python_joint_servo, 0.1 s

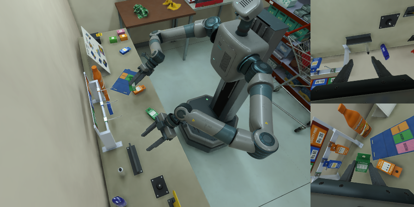R joints 62 36 -66 120 28 -90 -44, 697 -150 135, 74 3 -67, -61 -39 -69, 49. L joints 92 57 -88 108 55 -66 59, 755 341 227, 71 1 -71, -1 100 0, 72. Torso joints 606. Base. Camera 839 711 1093, -19 -55 -81, -94 34 0
right.servo_j([1.090, 0.634, -1.153, 2.097, 0.494, -1.566, -0.764])
right.gripper.move(0.049)
left.servo_j([1.612, 0.991, -1.542, 1.882, 0.959, -1.157, 1.023])
left.gripper.move(0.072)
torso.move(0.606)
base.move(0.000, 0.000, 0.000)

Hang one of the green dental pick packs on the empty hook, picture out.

right.servo_j([1.190, 0.518, -1.289, 2.026, 0.444, -1.579, -0.984])
right.gripper.move(0.046)
left.servo_j([1.612, 0.992, -1.542, 1.883, 0.959, -1.156, 1.023])
